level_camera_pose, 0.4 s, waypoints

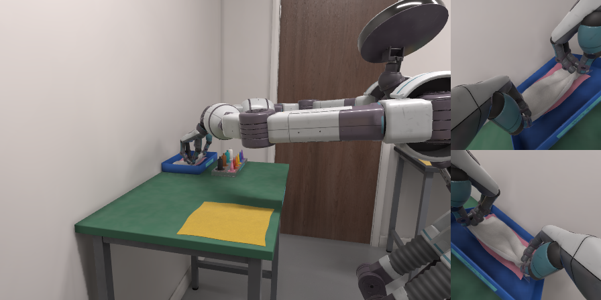R -122 355 1597, -5 100 0, -100 -5 7, 0, tips 23 53 153, 30 73 153, 6 66 156. L -168 356 1414, -5 100 1, 91 5 -41, 0, tips 21 -45 153, 28 -63 155, 6 -58 153. Base. Camera 413, 0 21 98, 100 0 0
R469589649495600500400495507000t500500500i500500500m500500500 L458589603495600501591505459000t500500500i500500500m500500500 B500500500

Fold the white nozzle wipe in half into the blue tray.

R470589649496600499400496507000t500512494i500491497m501489495 L459590603496600501591504459000t503476491i501516493m501505497
